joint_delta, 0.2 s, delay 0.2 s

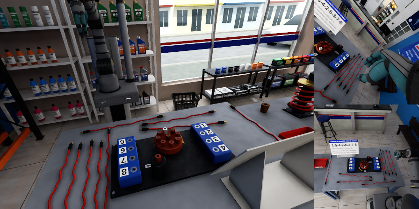R joints 0 -17 -4 86 1 73 -4, 402 -10 506, 0 0 -100, 100 0 0, 33, tips 13 17 104, 18 62 105, 3 63 105. Torso joints 573. Base. Camera 1090 103 531, -86 19 -48, 24 97 -5

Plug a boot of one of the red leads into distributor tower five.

R500500500500500500500493t500502500i500498500m500496501 B500500500
